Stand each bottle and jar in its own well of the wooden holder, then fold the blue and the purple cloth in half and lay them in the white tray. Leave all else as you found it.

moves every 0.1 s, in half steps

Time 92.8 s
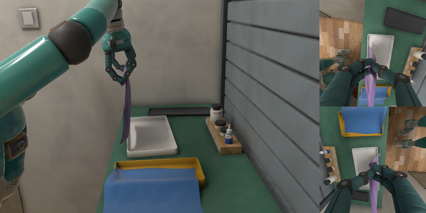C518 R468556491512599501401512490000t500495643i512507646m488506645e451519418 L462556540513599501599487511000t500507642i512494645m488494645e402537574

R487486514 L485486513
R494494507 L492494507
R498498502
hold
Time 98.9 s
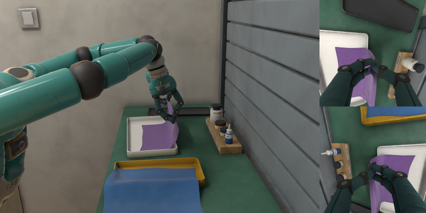C518 R507592496528596503405529490000t500495643i512507646m488506645e455543429 L502592546529596503595471510000t500507642i512494645m488494645e417551571

hold
L500498500
hold
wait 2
R493518503 L495518503
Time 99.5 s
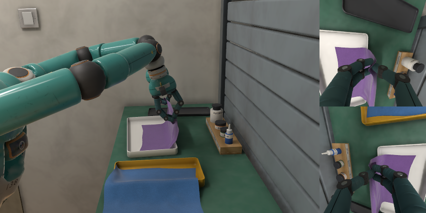C518 R507592496529596503405529490000t500495643i512507646m488506645e455543429 L502592546529596503595471510000t500507642i512494645m488494645e417551571

R485538505500500498500 L487538505500500498500
R471558504501500496500e518510473 L476558507501500496500
R459564501501500496500 L467564503501500496500e456502521
R449564497501500496500 L455564498501500496500
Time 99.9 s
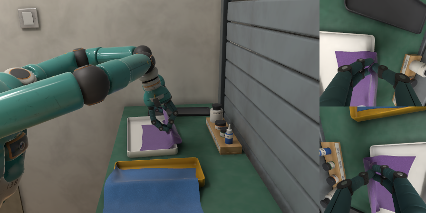C518 R501603497531595504406531490000t500495643i512507646m488506645e458545424 L497603547531595504595469510000t500507642i512494645m488494645e411552575

R446558494 L452556496499500496500
R446544492498500498500 L450544495
R450530493498500498500 L454530496500500498500
R462522496500500498500 L466522497
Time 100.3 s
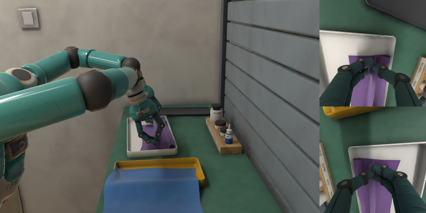C518 R490613496533594504406533490000t500495643i512507646m488506645e461547420 L487613546533594504594467510000t500507642i512494645m488494645e401551578

R476518497 L478518497
R486518499 L488518499500500500500
R492518500 L492518500
L496512499
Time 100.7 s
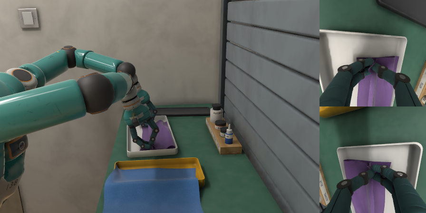C518 R486616496534594504406534490000t500495643i512507646m488506645e461549419 L483616545533594504594466510000t500507642i512494645m488494645e399551579

R498504500500500500500i500491496 L498506500500500500500
hold
hold
R498504500 L496506499
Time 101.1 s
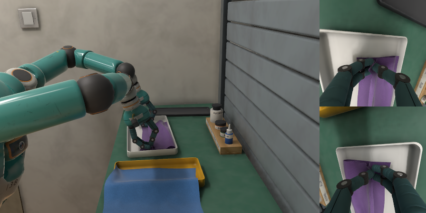C518 R486617496534594504407534490000t500495643i512506645m488506645e461549419 L483617545534594504593466510000t500507642i512494644m488494644e398551579

R494504499 L492506500
R490504498 L484506499t500491497
R490504500t500509496 L480506500
R488504499 L478506499
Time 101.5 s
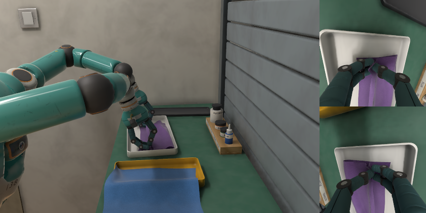C518 R484617495534594504407534490000t500495643i512505645m488506645e461548419 L480616545534594504593465510000t500506643i512494644m488494644e396549579

R486504499 L476506499t500491496
R488504497 L478506497i500507497m500507497
R492502498 L484504499
R496492499 L490496500
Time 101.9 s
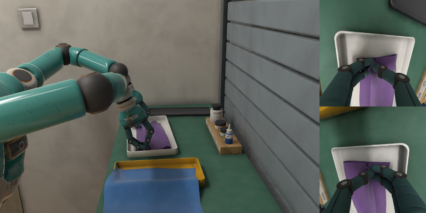C518 R482617495534594504407534490000t500495643i512505645m488505645e461548419 L476616544534594504593466510000t500506643i512494644m488494645e393548580

R498484500 L494488501
R500486500 L498488500
hold
hold
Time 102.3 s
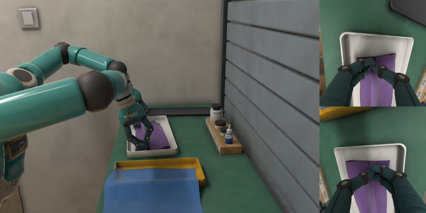C518 R481615495534594504406534490000t500495643i512505645m488506645e461547418 L475615544534594504594466510000t500506643i512494645m488494645e392547580

hold
R494496499501500494500 L498498500501500494500
R488494497501500486500 L492496498501500486500
R482492498502500480500e493474503 L486492499502500480500
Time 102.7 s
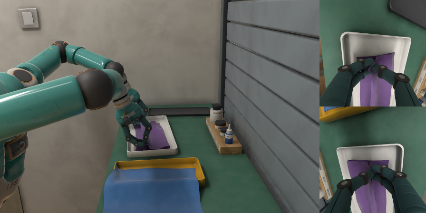C518 R480614495538592505408538490000t500495643i512505645m488506645e461546418 L475614544538592504592462510000t500506643i512494645m488494645e390545580

R478490497503500476500 L484492499503500476500
R479488495501500476500 L484492497503500476500
R480490496501500478500 L484494497503500478500
R484492497502500482500 L486496497502500482500
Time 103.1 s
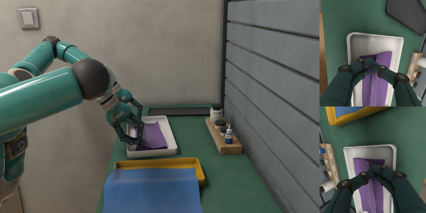C518 R476612494555583506417555491000t500495643i512505645m488506645e459540420 L471612544555583506583445509000t500506643i512494645m488494645e381540579

R488496497501500486500 L490498498501500488500
R494498499t500504498i500496498m500496498 L496498499499500494500t500496498i500503499m500503499
Rt500495501i500504500m500504500 Lt500504501i500496501m500496501
Rt500489502i500510501m500510501 Lt500510503i500491502m500491502
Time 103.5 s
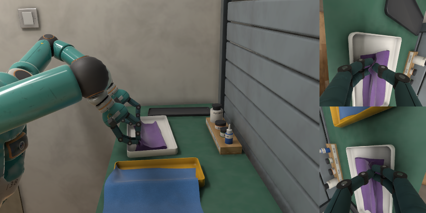C518 R475611494558581507420559491000t500493643i512507645m488507645e458539421 L471612543558581506581441509000t500508643i512492645m488492645e378538579

Rt500487503i500511502m500511502 Lt500511503i500490502m500490502
Rm500508501
Rt500496501i500504501 Li500493501m500493501
Lt500501500i500493501m500494501
Lm500494501
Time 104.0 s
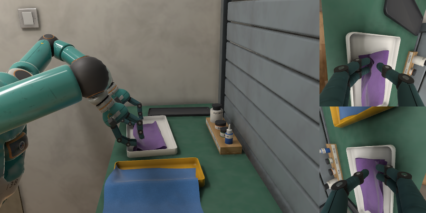C518 R475611494558581507420559491016t500483646i512515647m488515646e458539421 L471611543558581506581441509015t500517646i512485646m488485646e378538579

Li500494501m500494501
Ri500502500m500502501 Li500494501
Li500494501m500494501
hold
R498498500 L496502499
R492486500 L488490497
R486470499t500496500i500507501m500506501 L482474498
R484456499500500502500t500495500i500506500m500505500 L482458498500500500500i500497501
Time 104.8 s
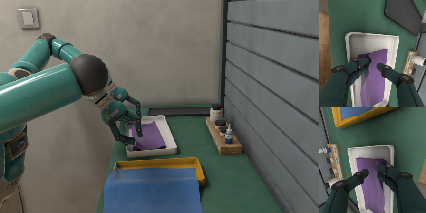C518 R473608494558581507419559491018t500482646i512517647m488517647e458537421 L469609543558581506581442509020t500517646i512480647m488480647e376536578

R485450495501502504500i500504500 L485450495499500504500t500505500i500497500m500497500
R488448481500502510500 L489442485500502510500i500499500m500499500
R489448465499502514500 L492438470499504514500m500500499
R492460441500504518500 L497456438498504518500
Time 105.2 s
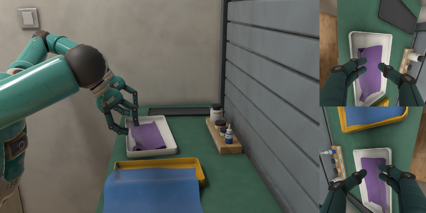C518 R470597490553585506416553492026t500478646i512521647m488521647e458531415 L466597540553585506584447508026t500521646i512478647m488479647e374534578

R495478421500504518500e519480422 L501478410500504520500
R498496407498504518500 L506492399500504518500
R497502401498504518500 L506496397500504518500e636552487
R495504399498504520500 L504496397498504518500
